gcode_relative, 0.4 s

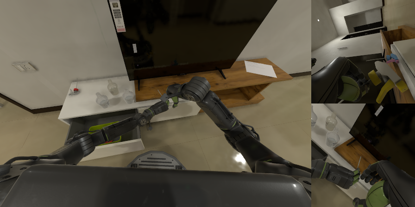R 418 -70 692, 0 0 -100, 94 35 0, 46, tips 15 16 124, 21 77 125, 4 77 126, -13 78 122, -28 80 109. L 519 -45 549, 92 -22 -32, 9 92 -37, 0, tips 16 -41 123, 21 -50 125, 4 -47 124, -12 -47 121, -27 -49 109. Base. Camera 92 2 1139, 57 2 -82, 4 -100 0

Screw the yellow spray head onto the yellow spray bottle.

T1 G91 G1 X-0.4 Y-0.1 Z0.2 A0.0 B0.0 C0.0 S46.2
T2 G91 G1 X-26.5 Y3.4 Z16.3 A-22.6 B12.7 C-2.8 S0.0
T2 M100 (little) -1.4 -0.4 0.2
